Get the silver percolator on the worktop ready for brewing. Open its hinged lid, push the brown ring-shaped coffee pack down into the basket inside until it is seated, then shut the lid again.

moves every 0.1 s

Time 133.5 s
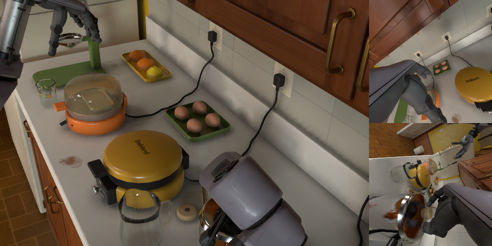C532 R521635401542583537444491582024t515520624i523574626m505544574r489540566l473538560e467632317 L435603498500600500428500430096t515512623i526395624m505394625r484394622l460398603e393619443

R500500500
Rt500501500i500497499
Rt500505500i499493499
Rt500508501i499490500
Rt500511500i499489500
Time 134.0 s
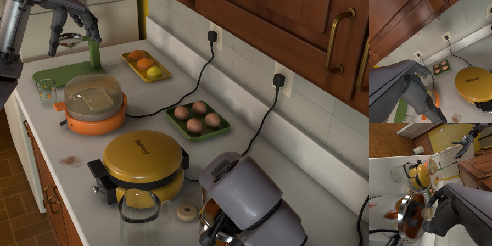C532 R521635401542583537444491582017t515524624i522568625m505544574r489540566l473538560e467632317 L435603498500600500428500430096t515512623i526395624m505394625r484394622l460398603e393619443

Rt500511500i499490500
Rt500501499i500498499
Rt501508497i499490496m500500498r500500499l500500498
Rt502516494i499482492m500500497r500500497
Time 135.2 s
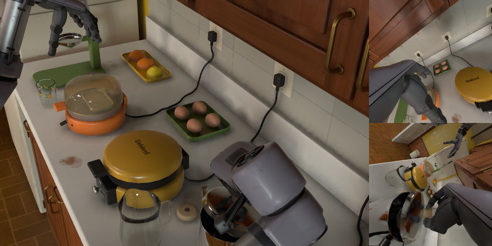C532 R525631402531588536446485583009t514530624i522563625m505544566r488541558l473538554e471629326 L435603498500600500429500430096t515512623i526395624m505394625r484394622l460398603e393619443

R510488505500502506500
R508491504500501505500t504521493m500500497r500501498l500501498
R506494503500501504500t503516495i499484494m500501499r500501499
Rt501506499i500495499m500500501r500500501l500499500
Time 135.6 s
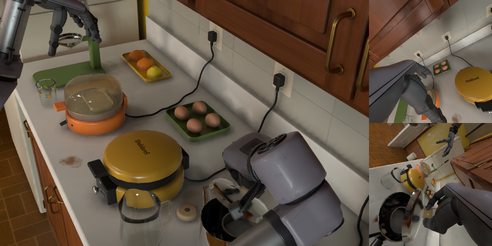C532 R528628404524590536449481584010t514529624i522562625m505544563r488542556l473539552e474625332 L435603498500600500428500430096t515512623i526395624m505394625r484394622l460398603e393619443

R501497500t499500500i500501500r500499501l500499501
Rt500500499
Rt500500499i500501500
Ri500501500
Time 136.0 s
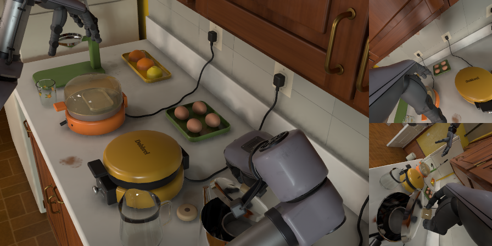C532 R528627404524590536449480584013t514526624i522564626m505544565r488541558l473538553e474625332 L435603498500600500428500430096t515512623i526395624m505394625r484394622l460398603e393619443

R500500500t500498500i500503500
Rt501497500i501505499m500500503r500500503l500500502
Rt501497501i500504500m500500506r500499505l500500504
Rm500500506r500499506l500500505
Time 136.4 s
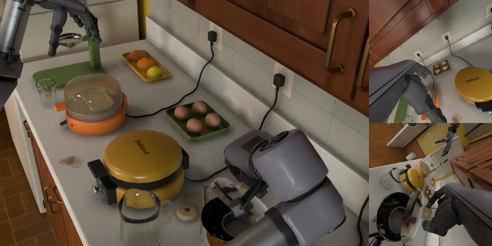C532 R528627404524590535449481584019t514523624i522569625m505544569r489540561l473538556e474625332 L435603498500600500429500430096t515512623i526395624m505394625r484394622l460398603e393619443

R500500500t500498500i500503500m500500506r500499505l500500504
R498495499500501500500t500498500i500503500r500500504
R494489497499503499500t501504500i500498500m500500503l500500502
R488482494499506496500t500506500i499493500l500500501
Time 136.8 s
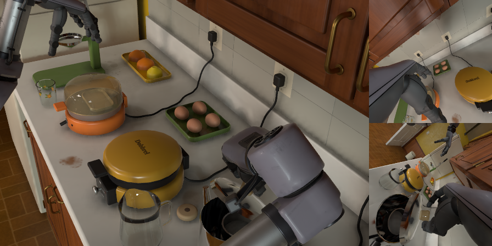C532 R526624403526590534452482586019t515523625i523570625m505544574r489540566l473538559e474625331 L435603498500600500428500430096t515512623i526395624m505394625r484394622l460398603e393619443

R482478491500509495500i499490500
R474480487500513493500t500505500i500495500
R469486485499515492500t500504500i499496500
R467496484499515492500t501504500
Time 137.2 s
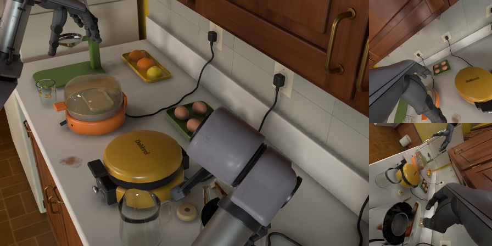C532 R518617398540587528465487593009t515529625i522563625m505544574r489540566l473538560e471625316 L435603498500600500428500430096t515512623i526395624m505394625r484394622l460398603e393619443

R470506486500515492500t501503499i500496499m500500499
R474517489500514493500t501510497i499489497m500500497r500500498l500500498
R479525491500512493500t500501500i500499500m500500499r500500501l500499500
R491527497500509495500t500507498i499494498m500500499r500500499l500500499
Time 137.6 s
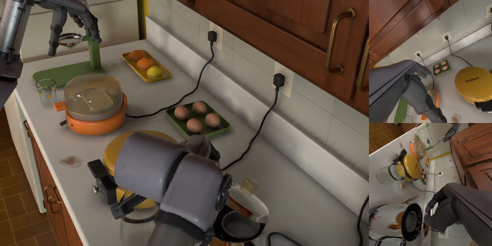C532 R507624393555582517484490598000t516535623i521556624m505544573r489540566l473537559e466620295 L435603498500600500428500430096t515512623i526395624m505394625r484394622l460398603e393619443

R501525502500507496500t499496502i500506502m500500502r500500501l500500501
R511519507500505497500
R516512509500504498500
R518499510
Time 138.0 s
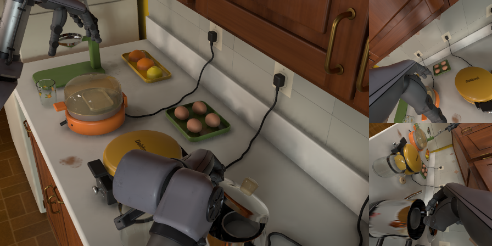C532 R511631395559580513490491599004t515533625i522560626m505544574r489540566l473538559e464625296 L435603498500600500429500430096t515512623i526395624m505394625r484394622l460398603e393619443

R519487510
R520479510
R521476511
R523477512
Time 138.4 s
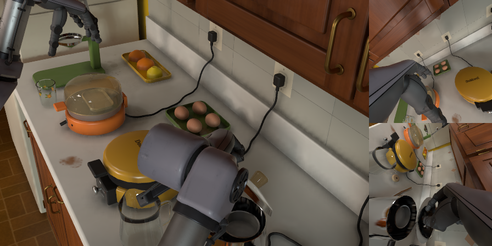C532 R520623400559580513491491599005t515532625i522560626m505544574r489540566l473538559e467629309 L435603498500600500429500430096t515512623i526395624m505394625r484394622l460398603e393619443

R524480513
R523485513
R522488512
R520492510i500501500
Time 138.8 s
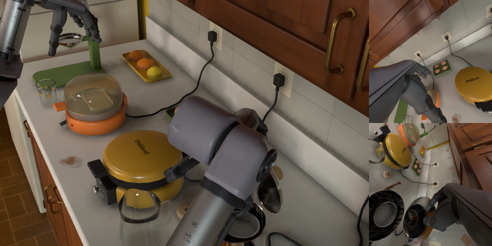C532 R528617404558580513491491599005t515532625i522560626m505544574r489540566l473538559e471628323 L435603498500600500429500430096t515512623i526395624m505394625r484394622l460398603e393619443

R517495509
R512498506t500496500i500506500
R505498503t500493500i501510500
R492499496500501499500t500490500i501515500
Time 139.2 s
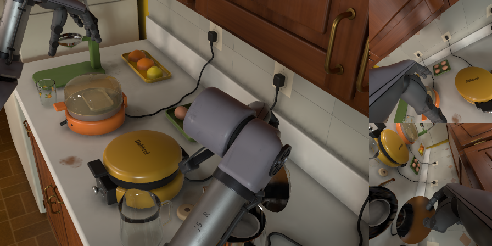C532 R533616407559580513491491599010t515529625i522564625m505544574r489540566l473538559e472627328 L435603498500600500428500430096t515512623i526395624m505394625r484394622l460398603e393619443

R480500492500502500500t501489500i502518499
R476504495501505502500t500488500i501512500
R477507503501509505500t500488499i501508500
R482510512501513507500t500488500i501506501
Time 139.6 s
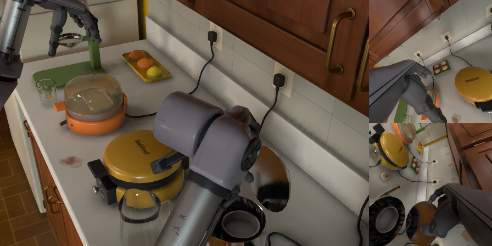C532 R524618406557582508500490599034t515514624i524581625m505544574r489540566l473538559e471629324 L435603498500600500429500430096t515512623i526395624m505394625r484394622l460398603e393619443

R486510517502515508500t500489500i501508501
R490508516502513507500
R493506511501509505500i500503500
R496503506
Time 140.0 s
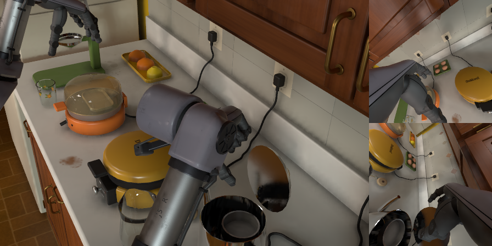C532 R520621411550586501517488598046t515505625i524588626m505544574r489540566l473538559e469633333 L435603498500600500429500430096t515512623i526395624m505394625r484394622l460398603e393619443

hold
R500499500500500500500
hold
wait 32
B501501499
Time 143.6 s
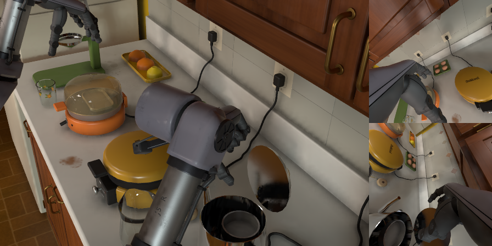C532 R519621411550587501517489598047t515504625i524588626m505544574r489540566l473538559e469634333 L435603498500600500428500430096t515512623i526395624m505394625r484394622l460398603e393619443

B503506497
B506515493
B510526487
B514536482
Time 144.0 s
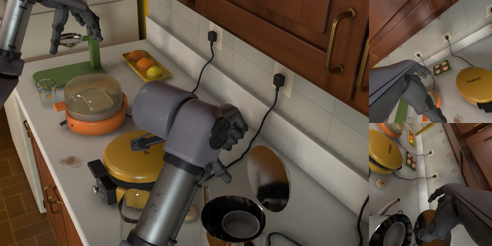C532 R518621413550587500519489597047t515504625i524588626m505544574r489540566l473538559e466634337 L435603501500600500427500431096t515512623i526395624m505394625r484394622l460398603e392619447

B518545478
B521552475
B524558472
B526563469
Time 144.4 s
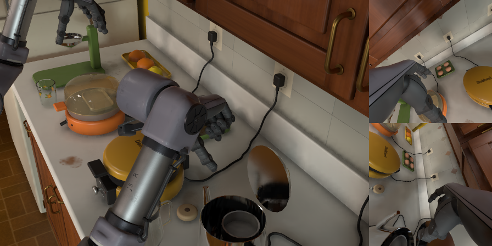C532 R514621421550587498525488596047t515504625i524588626m505544574r489540566l473538559e456634349 L436603513500600500423500436096t515512623i526395624m505394625r484394622l460398603e389619464

B528566468
B527566468
B528567467
B527564468
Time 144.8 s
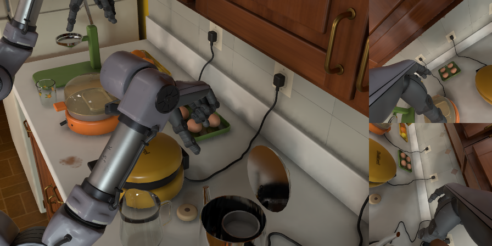C532 R507621434550587493534488593047t515504625i524588626m505544574r489540566l473538559e443634367 L439603534500600500417500444096t515512623i526395624m505394625r484394622l460398603e388619488

B526562469
B523556472
B520551475
B517542480
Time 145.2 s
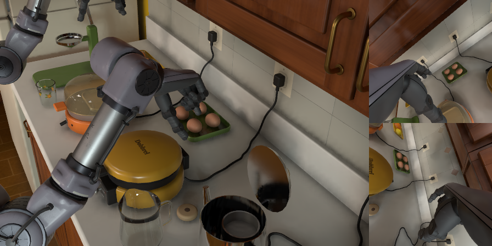C532 R502621445549587488542488590046t515504625i524588626m505544574r489540566l473538559e433634383 L443603551500600500413500451096t515512623i526395624m505394625r484394622l460398603e388619508

B514534484
B510524488
B505514493
hold
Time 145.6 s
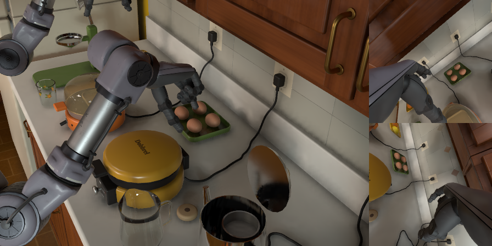C532 R501621451548587487545488588046t515504625i524588626m505544574r489540566l473538559e429634391 L445603558500600500411500454096t515512623i526395624m505394625r484394622l460398603e389619518

hold
hold
hold
hold
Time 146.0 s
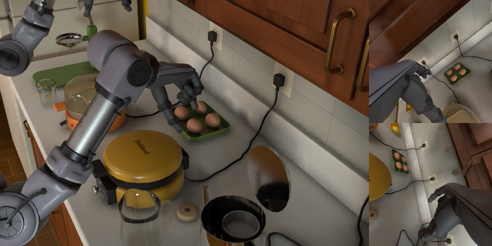C532 R501621450548587486545489588046t515504625i524588626m505544574r489540566l473538559e429634391 L445603558500600500411500454096t515512623i526395624m505394625r484394622l460398603e389619518

hold
hold
hold
hold
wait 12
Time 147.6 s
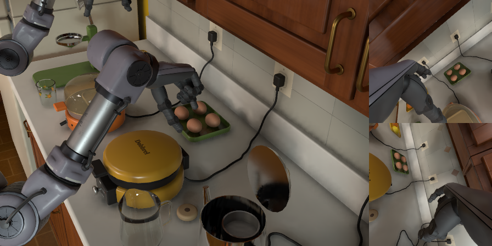C532 R501621450548587486545489588046t515504625i524588626m505544574r489540566l473538559e429634391 L445603558500600500411500454096t515512623i526395624m505394625r484394622l460398603e389619518

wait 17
R500507501501502502500
R501517502502504504500
R502532504503508507500
R502545506504511510500
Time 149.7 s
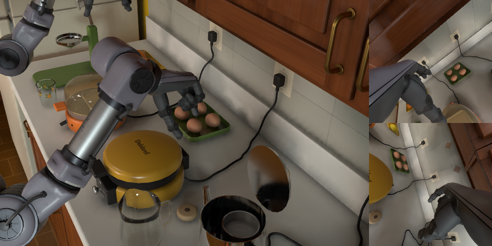C532 R501628451543589486551489585046t515504625i524588626m505544574r489540566l473538559e428636392 L445603558500600500411500454096t515512623i526395624m505394625r484394622l460398603e389619518

R502552507505513512500
R502553507505514512500
R503555507505514511500
R502554506504512510500
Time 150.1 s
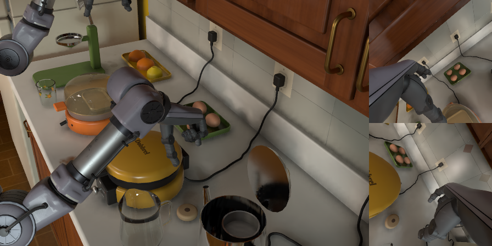C532 R501649454524596486568494573046t515504625i524588626m505544574r489540566l473538559e423644397 L445603558500600500411500454096t515512623i526395624m505394625r484394622l460398603e389619518

R501551504503508507500
R501545502502504504500
R500543501501502502500
R500541500
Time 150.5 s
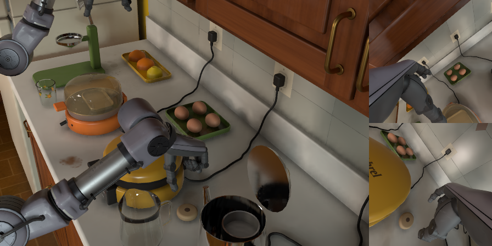C532 R501669455515598487574497567046t515504625i524588626m505544574r489540566l473538559e417650399 L445603558500600500411500454096t515512623i526395624m505394625r484394622l460398603e389619518

R500541500
R500538500
R500530500
R500518500
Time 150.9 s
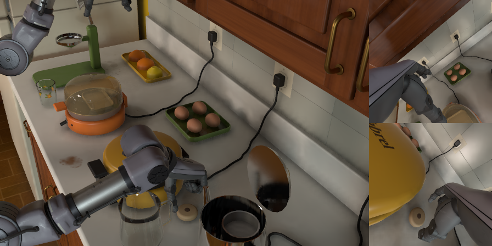C532 R501684455515598487574497567046t515504625i524588626m505544574r489540566l473538559e413654399 L445603558500600500411500454096t515512623i526395624m505394625r484394622l460398603e389619518

R500508500
R500503500
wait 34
Rt500499500
R500502499
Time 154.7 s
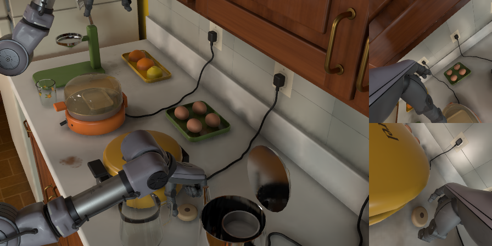C532 R501686455516598487574497567047t515504625i524588626m505544574r489540566l473538559e412654400 L445603558500600500411500454096t515512623i526395624m505394625r484394622l460398603e389619518

R501504499t501504500i500495500m500500499r500500499l500500499
R501506499t500501500i500499500m500499500r500500501l500500501
R501506500500500499500t500503500i500498500m500499500r500500501l500500501
R500506500i500498500m500500501r500500501l500500501
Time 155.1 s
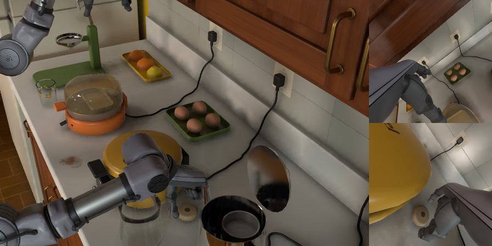C532 R502688455516598487574497567043t515506625i524586626m505543574r489540566l473538560e412655400 L445603558500600500411500454096t515512623i526395624m505394625r484394622l460398603e389619518

R500506500t500506500i499492500m500500498r500500497l500500498
R500506500t500500499i500500499m500501500r500500499l500500499
R500506500t500499500i500499500
R500507500t500499500i500504500l500500501
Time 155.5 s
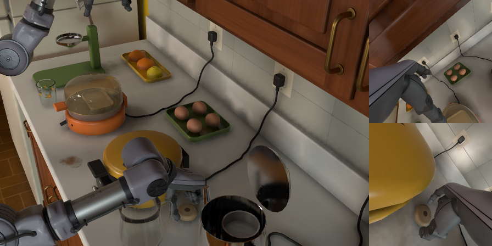C532 R502691455517598487574496567040t515508624i524583625m505544574r489540565l473538559e411655400 L445603558500600500411500454096t515512623i526395624m505394625r484394622l460398603e389619518

R500507500r500500501
R500506500
R500506500
R500506500
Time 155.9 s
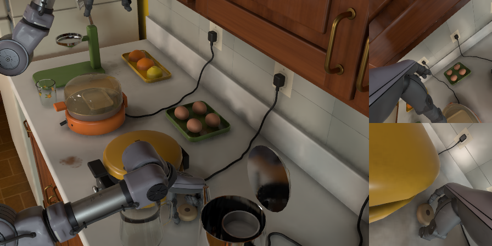C532 R502693455517598487574496567041t515508625i524585626m505544574r489540566l473538560e410656400 L445603558500600500411500454096t515512623i526395624m505394625r484394622l460398603e389619518

R500500500
R499500499
hold
hold
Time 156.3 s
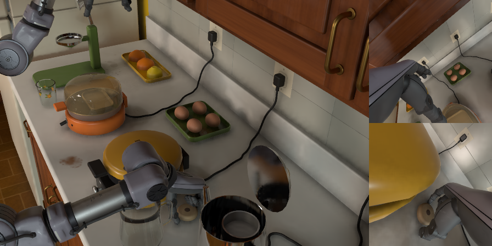C532 R502693455516598487574497567041t515508625i524585626m505544574r489540566l473538560e410656400 L445603558500600500411500454096t515512623i526395624m505394625r484394622l460398603e389619518

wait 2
R500499500t500499500
R500497500t500502500i499496500
Rt500506500i499493500
Rt500509500i499490500
Rt500509500i499494500
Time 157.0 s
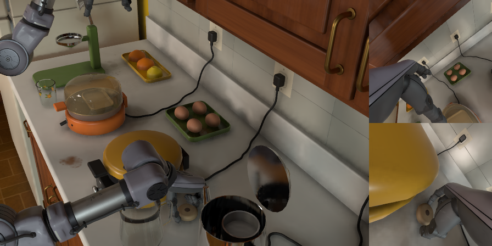C532 R502692455516598487574497567033t515513625i523578626m505544574r489540566l473538560e411656400 L445603558500600500411500454096t515512623i526395624m505394625r484394622l460398603e389619518

Rt500508500i499495500
Rt501499500
Rt501502499i499492498m500500498r500500498l500500498
Rt501507499i499487498m500500497r500500497
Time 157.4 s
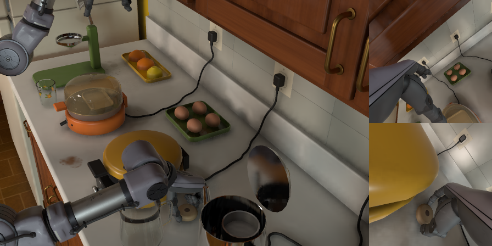C532 R502692455517598487574496567031t515514625i523575626m505544574r489540566l473538559e411656400 L445603558500600500411500454096t515512623i526395624m505394625r484394622l460398603e389619518

Rt501510499i499490498l500500497
Rt501514498i499489498m500500497r500500497
Rm500500497r500500497l500500498
Ri499489498m500500497l500500498
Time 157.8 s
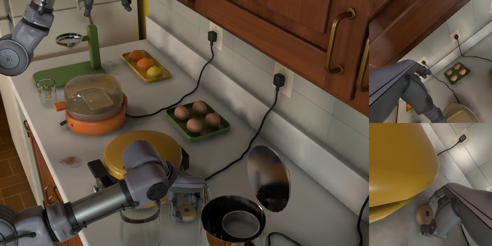C532 R502692455517598487574496567030t514514624i523574625m505544570r489540562l473538556e411656400 L445603558500600500411500454096t515512623i526395624m505394625r484394622l460398603e389619518

Rt502512499i499488498m500500497r500500497l500500498
hold
Rm500500497r500501497l500501498
hold
Rm500500497r500501498l500501498
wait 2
Rm500501498r500501499l500501499
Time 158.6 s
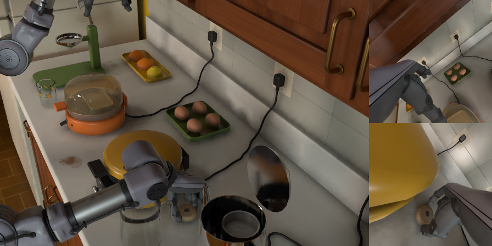C532 R502692455517598487574496567030t514514624i523574626m505545563r488542556l472539552e411656400 L445603558500600500411500454096t515512623i526395624m505394625r484394622l460398603e389619518

hold
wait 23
Rt503513499r500501500l500501499
hold
hold
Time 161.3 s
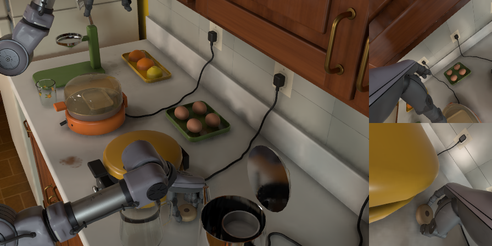C532 R502692455517598487574496567030t515514625i523574626m505545562r488543556l472541551e411656400 L445603558500600500411500454096t515512623i526395624m505394625r484394622l460398603e389619518

hold
R499495500
R499488500
R500476500
R501467500
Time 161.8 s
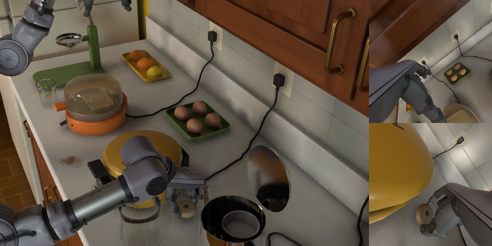C532 R501689455517598487574496567030t515514625i523574626m505545562r488543556l472541551e411655399 L445603558500600500411500454096t515512623i526395624m505394625r484394622l460398603e389619518

R501460501
R500459500499500501500
R501457498499499501500
R502456493500497500500
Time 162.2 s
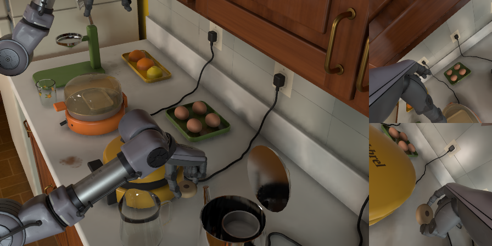C532 R501671455516598486574497568030t515514625i523574626m505545562r488543556l472541551e417651398 L445603558500600500411500454096t515512623i526395624m505394625r484394622l460398603e389619518

R505455484500494499500
R507456475499490499500
R509456469499488498500t501512498
R510456466499487498500
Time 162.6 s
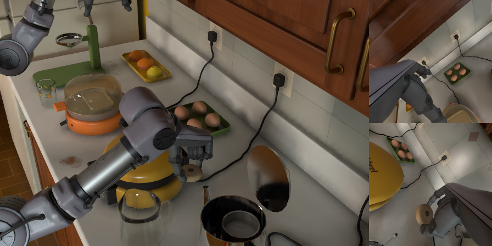C532 R504653446520597488565496576030t515514625i523574626m505545562r488543556l472541551e423641390 L445603558500600500411500454096t515512623i526395624m505394625r484394622l460398603e389619518

R510456464499486498500
R511458463499486498500
R512464460499488498500
R513472457499489498500
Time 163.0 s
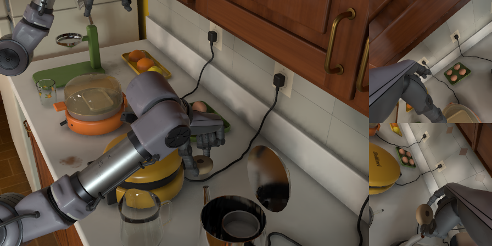C532 R509636431525596491549495587030t514514624i523574626m505545562r488543556l472541551e428629380 L445603558500600500411500454096t515512623i526395624m505394625r484394622l460398603e389619518

R514482453499490498500
R515490452499491498500
R517493449499492498500
R517495451499492499500
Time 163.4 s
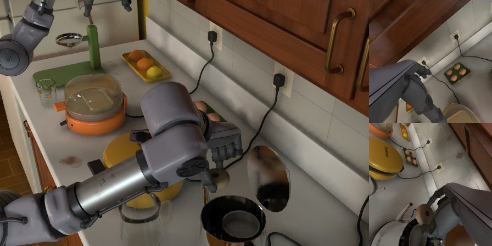C532 R516630411529596494537495593030t514514624i523574626m505545562r488543556l472541551e428620372 L445603558500600500411500454096t515512623i526395624m505394625r484394622l460398603e389619518

R516500462499494499500
R516507476499496499500
R516515491499498499500
R515519502
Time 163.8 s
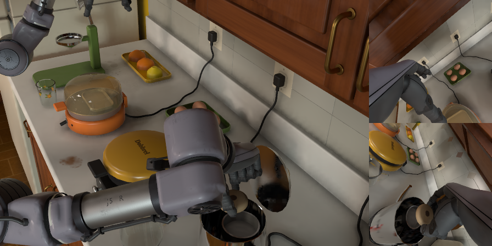C532 R522633400530595495530495595030t514514624i523574626m505545562r488543556l472541551e431616373 L445603558500600500411500454096t515512623i526395624m505394625r484394622l460398603e389619518

R511516506
R508511505
R504505502
hold
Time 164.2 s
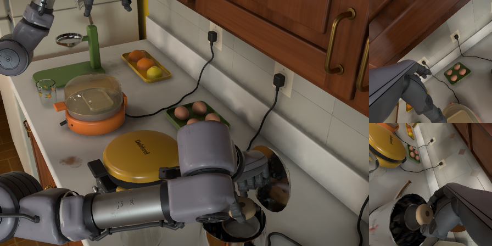C532 R526637402530595495530495595030t514514624i523574626m505545562r488543556l472541551e433616377 L445603558500600500411500454096t515512623i526395624m505394625r484394622l460398603e389619518

hold
hold
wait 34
R500502500
R501505501
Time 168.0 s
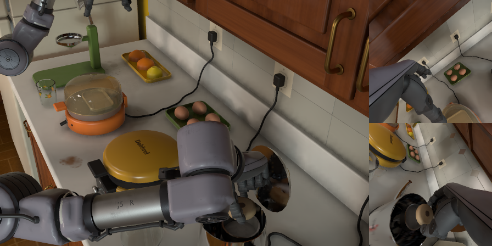C532 R526638402531595495530496595030t514514624i523574626m505545562r488543556l472541551e433616376 L445603558500600500411500454096t515512623i526395624m505394625r484394622l460398603e389619518

R501509502
R501512502
R501513501
R501513501
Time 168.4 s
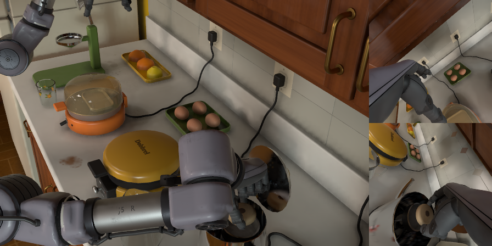C532 R526642403531595495530496595030t514514624i523574626m505545562r488543556l472541551e432618377 L445603558500600500411500454096t515512623i526395624m505394625r484394622l460398603e389619518

R501511501
R500509501
R500506500
R500506500t501509499i499491498
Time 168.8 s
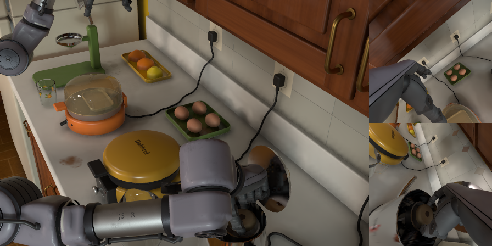C532 R527645403531595495530495595030t514514624i523573626m505545562r488543556l472541551e432619377 L445603558500600500411500454096t515512623i526395624m505394625r484394622l460398603e389619518

R500504501t501504500i500498500
Rt500501500i500501500
R500501502t500501500i500502500
Rt500501500i500502500
